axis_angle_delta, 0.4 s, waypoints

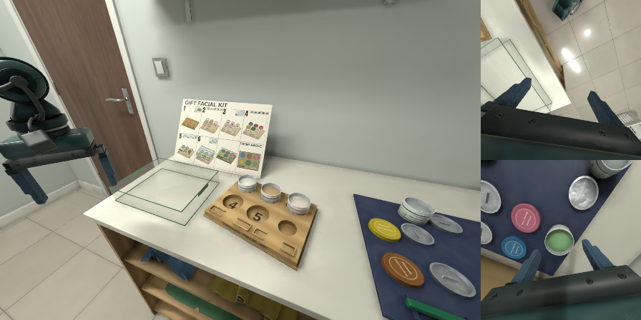R 411 -678 94, 1 0 -100, 94 35 1, 80. L 399 350 174, 0 0 -100, -50 87 0, 110. Base. Camera 120 1 402, 87 1 -49, 1 -100 0

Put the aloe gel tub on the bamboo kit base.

right position: -0.3 -0.1 -3.6
left position: 0.0 0.0 0.0
base: 0.0 0.0 0.0
